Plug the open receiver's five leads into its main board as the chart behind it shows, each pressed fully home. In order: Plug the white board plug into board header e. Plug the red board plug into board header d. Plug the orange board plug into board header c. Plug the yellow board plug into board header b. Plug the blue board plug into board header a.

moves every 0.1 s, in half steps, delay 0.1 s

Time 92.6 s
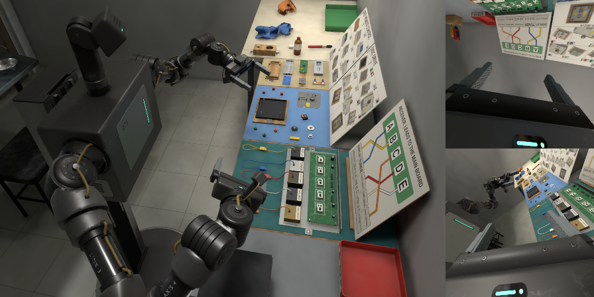C542 R505659400511526596590539479110e453677308 L528671526574523437566493575110e436695591

hold
R500496500 L500498500
R500490500e500490500 L500490500e500490500
R500480500e500478500 L500478500e500478500
R500468500e498468499 L500468500e498468499
R498458499e500460500 L498460499e500460500
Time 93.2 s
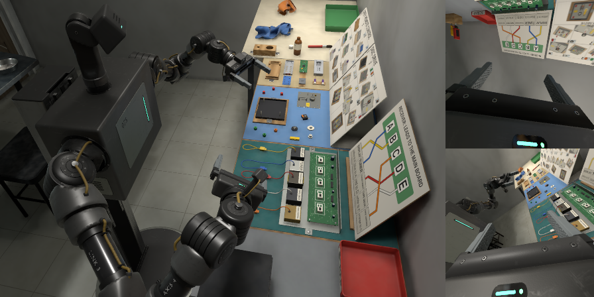C542 R505656400511526596590539479110e453675308 L528668526574523437566493575110e437693591

R498450499e502454501 L500450500e502452504
R500446500e504450500 L500444500e504446505
R500450500e502452501 L500450500e501452503
R500452500e500454500 L500452500e500454500
R499456502e500456500 L500456500e500456500
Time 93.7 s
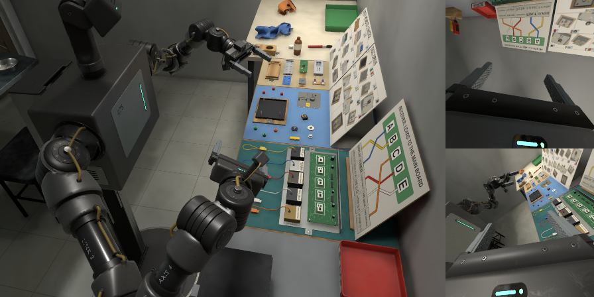C542 R505643400511526596590539479110e453663308 L528655526574523437566493575110e437681592

R500454500e500454500 L500454500e500454500
R500454500e500454500 L500456500e500456500
R500456500e498456499 L500456500e498458499
R500456500e500456500 L498456499e498458499
R500456500e500456500 L498456499e500456500
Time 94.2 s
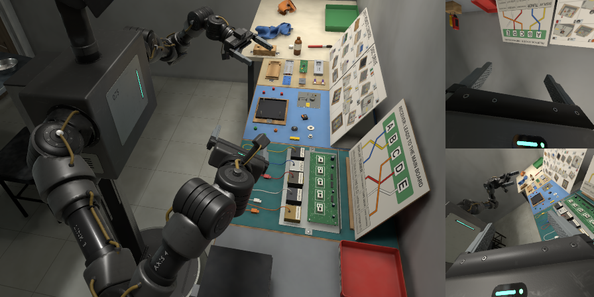C542 R505632401511526596590539479110e453652308 L528643526574523437566493575110e437669592

R500456500e500458500 L500458500e500458500
R498458499e500458500 L500456500e500458500
R498458499e500458500 L500456500e500456500
R500456500e500456500 L500456500e500456500
R500458500e500456500 L500460500e498458499
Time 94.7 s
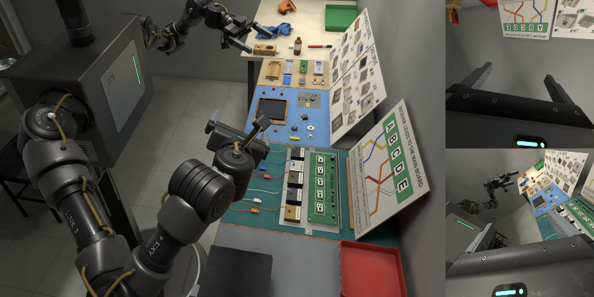C542 R505620400511526596590539479110e453641308 L528632526574523437566493575110e437658592

R500454500e500454500 L500454500e500456500
R500456500e500456500 L500456500e500456500
R500456500e500456500 L500456500e500458500
R500458500e500458500 L500458500e498458499
R500460500e498460499 L500460500e497460498
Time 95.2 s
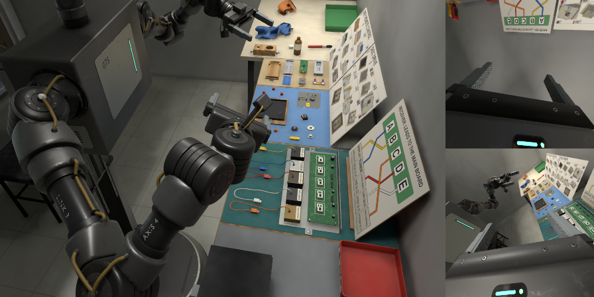C542 R505609400511526596590539479110e453629308 L528621526574523437566493575110e437647592

R500468500e496464500 L498468499e494468494
R498480499e496476500 L498480499e496480495
Re498488499
R500498500
L502498501
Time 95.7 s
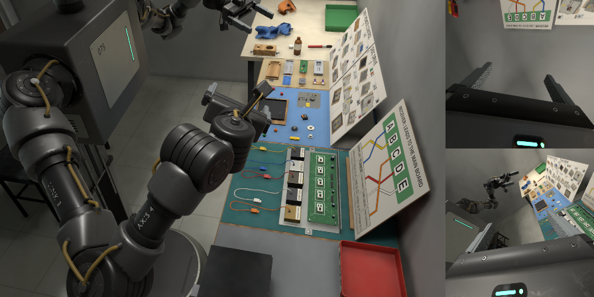C542 R505604400511526596590539479110e452622308 L528615525574523437566493575110e436640591

hold
hold
hold
B497500500
B488500500
B474500501
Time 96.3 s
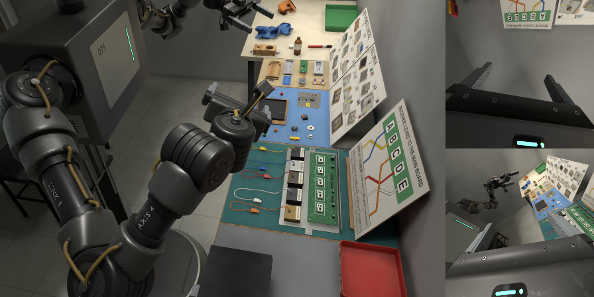C542 R505603400511526596590539479110e452622308 L528615526574523437566493575110e436640591

B460500501
B449500501
B441500501
B438500501
B439500502
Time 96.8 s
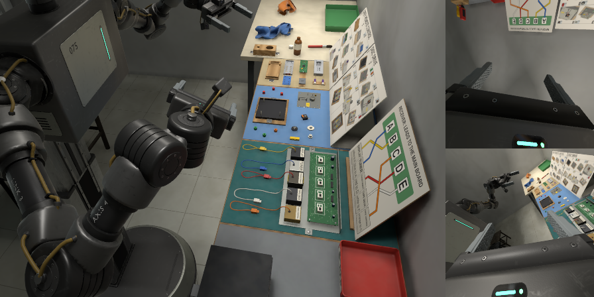C542 R484603404511526596590539479110e432622312 L506615530574523437566493575110e415640595

B445500502
B453500501
B465500500
B479500500
B492500499
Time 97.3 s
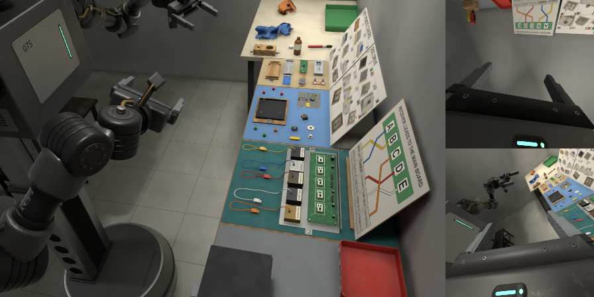C542 R457603410511526596590539479110e406622317 L478615535575523438565493575110e388640600

B501500490
B504500477
B506500462
R494500494 L497498494 B507500450
L494496494 B509499439
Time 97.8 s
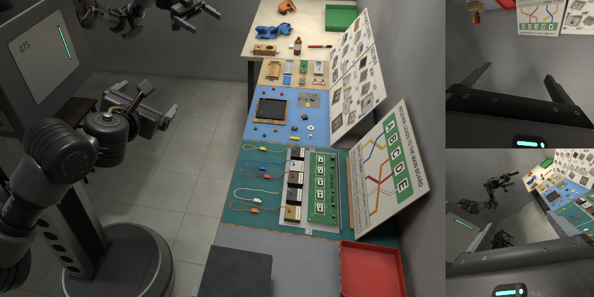C542 R455604404516526595588539474110e397622314 L484616527571523433570493571110e395640597

B510499430
B511499426
R504500498 L504502498 B511499424
L501500498 B511499424
B510499425
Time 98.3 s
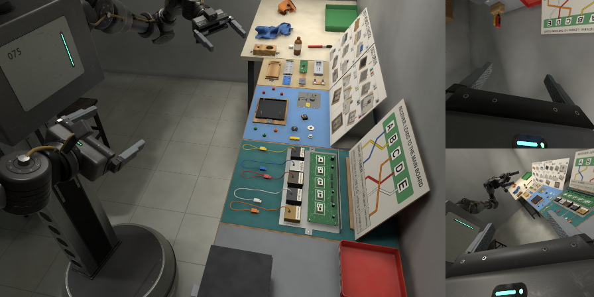C542 R442604376539526588579539453110e363622304 L501615489552523418585493552110e434640579

B510499430
B509499438
R502500501 B507499449
L502502504 B505500461
L501500507 B504500474
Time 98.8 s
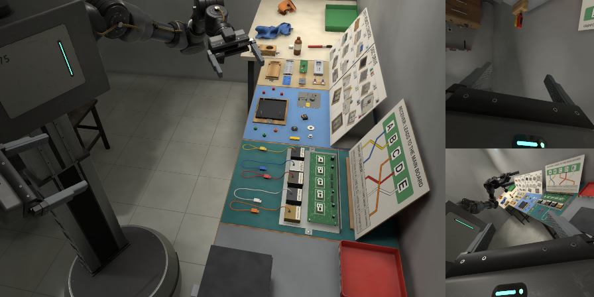C542 R423603354560526576565539435110e330622303 L508615449530523408595493530110e465639553

R499498506 B502500487
R501498505 L499498506
R502500504
hold
hold
